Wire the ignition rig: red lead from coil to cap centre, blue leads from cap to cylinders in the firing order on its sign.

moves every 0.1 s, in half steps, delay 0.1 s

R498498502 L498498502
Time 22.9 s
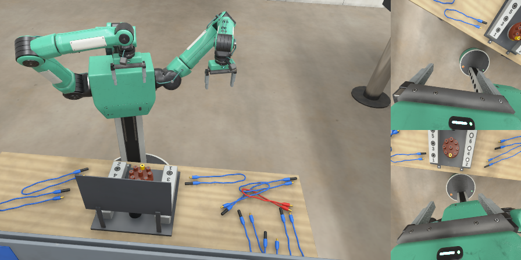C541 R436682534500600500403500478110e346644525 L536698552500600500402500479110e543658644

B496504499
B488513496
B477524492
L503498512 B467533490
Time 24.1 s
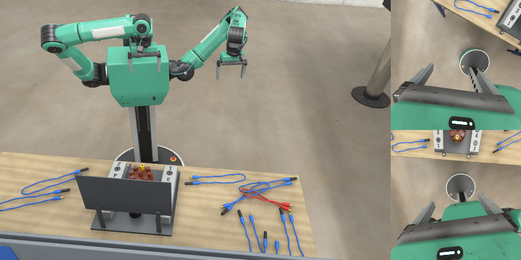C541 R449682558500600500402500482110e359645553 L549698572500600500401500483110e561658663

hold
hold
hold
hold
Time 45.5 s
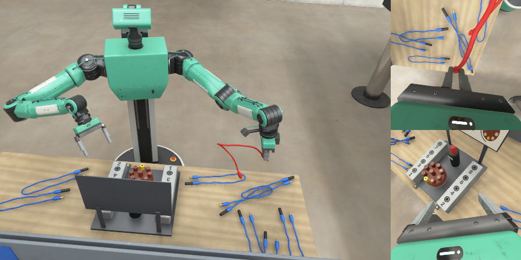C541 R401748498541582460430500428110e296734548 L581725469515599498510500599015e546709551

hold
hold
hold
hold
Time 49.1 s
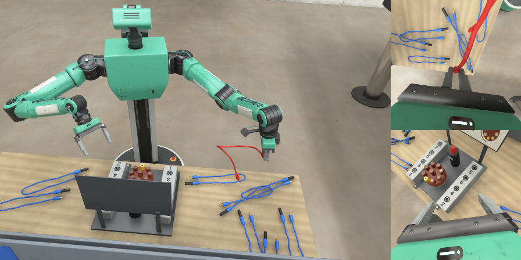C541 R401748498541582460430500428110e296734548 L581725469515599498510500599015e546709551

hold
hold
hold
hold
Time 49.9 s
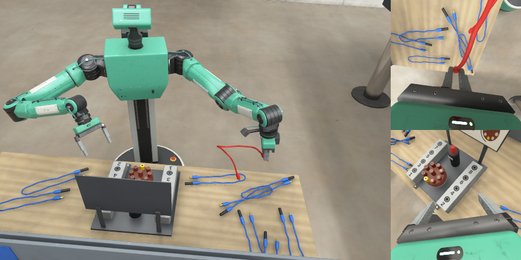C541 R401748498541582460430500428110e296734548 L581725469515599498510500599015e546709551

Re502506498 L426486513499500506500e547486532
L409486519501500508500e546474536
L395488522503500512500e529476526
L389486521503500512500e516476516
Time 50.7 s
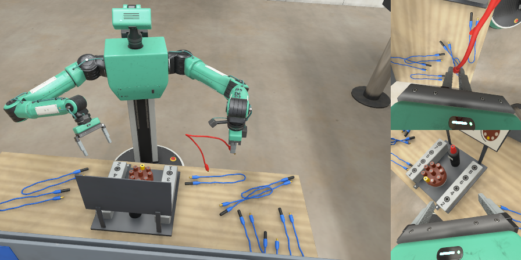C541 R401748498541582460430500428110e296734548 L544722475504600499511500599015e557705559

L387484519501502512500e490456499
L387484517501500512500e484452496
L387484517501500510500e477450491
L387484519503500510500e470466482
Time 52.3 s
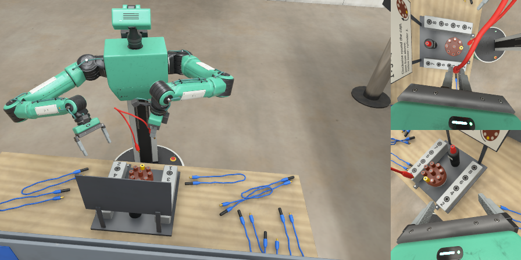C541 R401748498541582460430500428110e296735548 L464715487480598503514500599015e538690549

hold
hold
hold
hold
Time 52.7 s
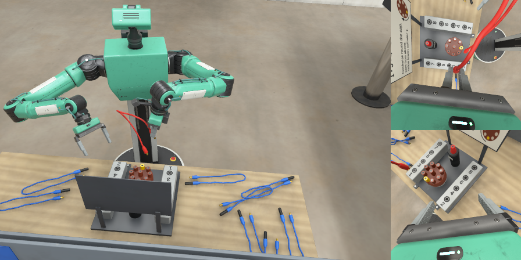C541 R401748498541582460430500428110e296735548 L464715487480598503514500599015e538690549

L504498502
hold
hold
L502498502
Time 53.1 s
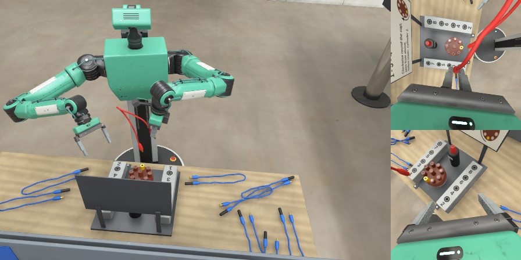C541 R401748498541582460430500428110e296735548 L465715487480598503514500599015e538690549

hold
hold
hold
hold
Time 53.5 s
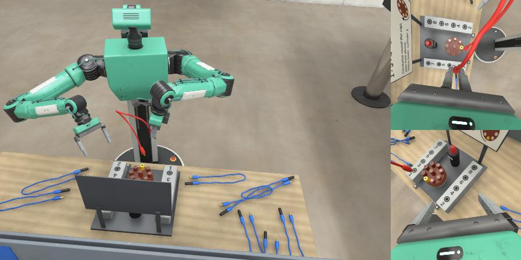C541 R401748498541582460430500428110e296735548 L465715487480598503514500599015e538690549

hold
hold
hold
hold
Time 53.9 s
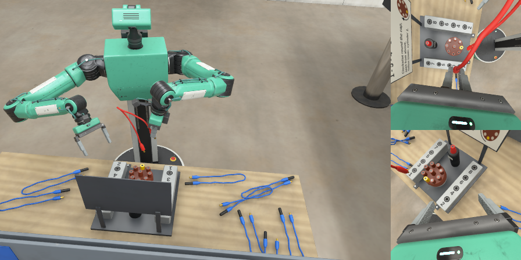C541 R401748498541582460430500428110e296735548 L465715487480598503514500599015e538690549

hold
hold
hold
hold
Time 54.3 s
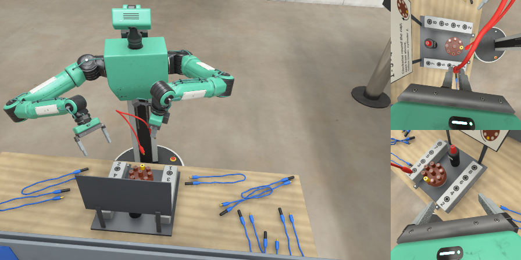C541 R401748498541582460430500428110e296735548 L465715487480598503514500599015e538690549

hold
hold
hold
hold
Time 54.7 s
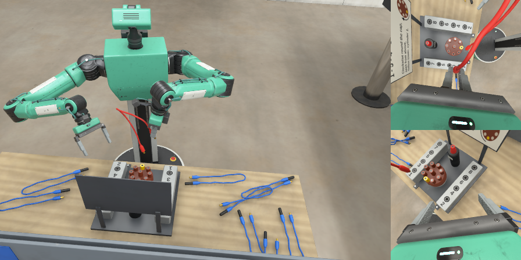C541 R401748498541582460430500428110e296735548 L465715487480598503514500599015e538690549

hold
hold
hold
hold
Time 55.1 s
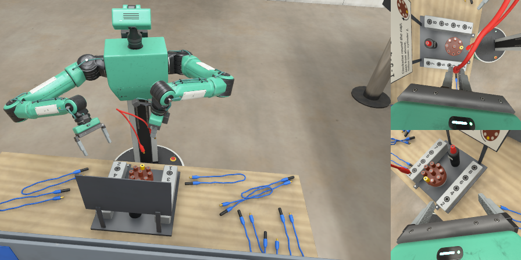C541 R401748498541582460430500428110e296735548 L465715487480598503514500599015e538690549

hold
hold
R525504507493492493460
R555512513486484484460
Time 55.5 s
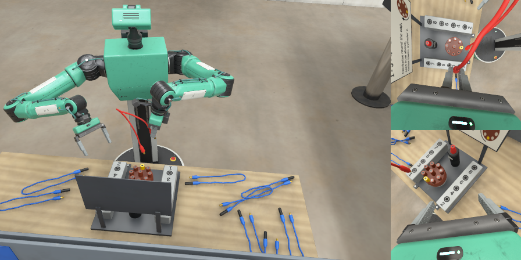C541 R401748498541581459431500428110e296735548 L465715487480598503514500599015e538690549

R588522519479474473460
R612526522474468465460e522560503
R624530527471464458464
R619528530475464457500
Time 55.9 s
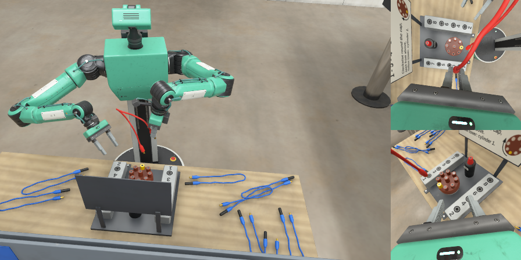C541 R417752501561567458443500418049e299743548 L465715487480598503514500599015e538690549

R598522526480470463500
R570514519487478472500
R539508513492488485500
hold
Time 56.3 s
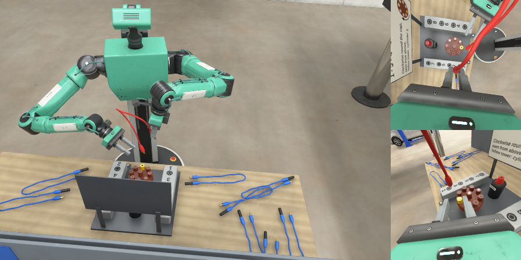C541 R438757505584542466463499407034e306757550 L465715487480598503514500599015e538690549

hold
hold
R507488505502500500500
R515476506502500502500
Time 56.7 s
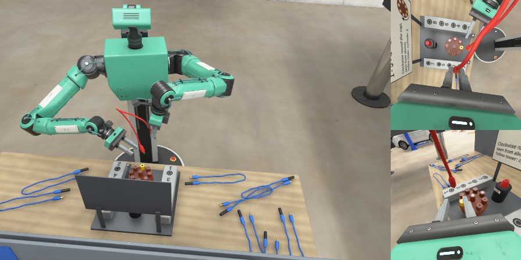C541 R439757506585540467464499407034e307758549 L465715487480598503514500599015e538690549

R526470505502500502500
R532472500502500502500
R535480494
R531488490
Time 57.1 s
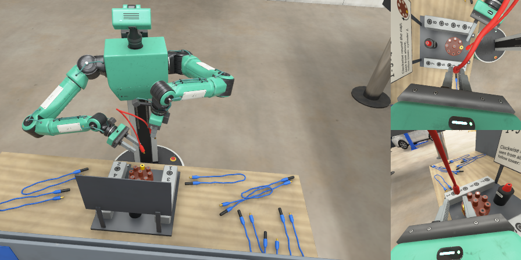C541 R444752506585542467464500407034e312758545 L465715487480598503514500599015e538690549

R525492491
R519494494
R510496497
hold
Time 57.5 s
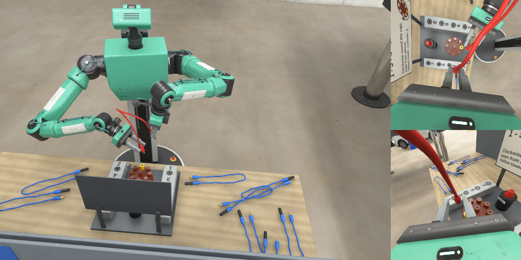C541 R450750503585542467464500407034e318759541 L465715487480598503514500599015e538690549

hold
hold
R498496500502500504500
R498496496503500508466
hold
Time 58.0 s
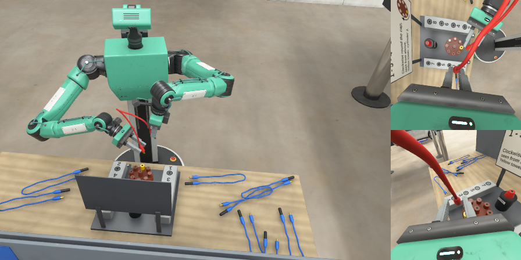C541 R450750503584544468464500407033e318758540 L465715487480598503514500599015e538690549

R500498500
R500498502500500502500
hold
hold
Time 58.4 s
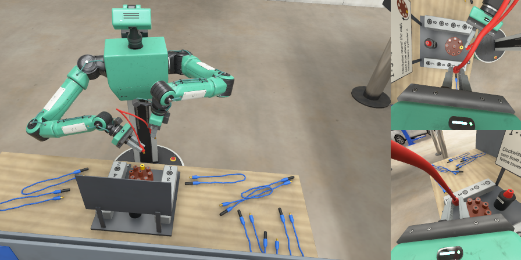C541 R449750502583546468464500407015e319756539 L465715487480598503514500599015e538690549

hold
hold
hold
R502500502
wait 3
R500504496502510504500 L493514491500488504500
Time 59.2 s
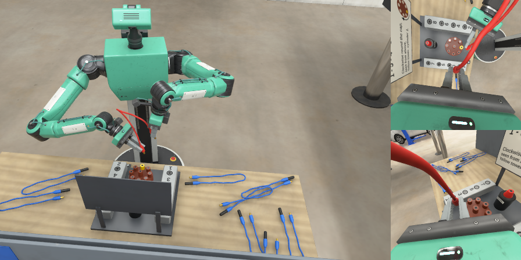C541 R450750502583546468464500407015e319757539 L465715487480598503514500599015e538690549

R500512486503522508500 L483534476501476510500
R499520476507536513500 L473558456500464516500
R498526468510546517500 L466572444499454522500
R496528465512552518500 L463578439497450524500e495556489
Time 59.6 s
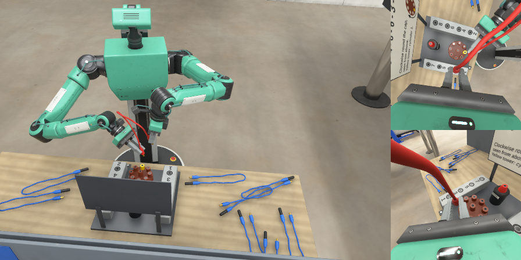C541 R449754498572553455447500415015e327760536 L460724480472596498494500600015e537698547

R496528467512554516500 L463578437495448524500e491552489
R493526471514552514500 L463578435491448521500e493550493
R493526473514550514500 L465578435489448521500
R495522477513542512500 L465576435487450521500
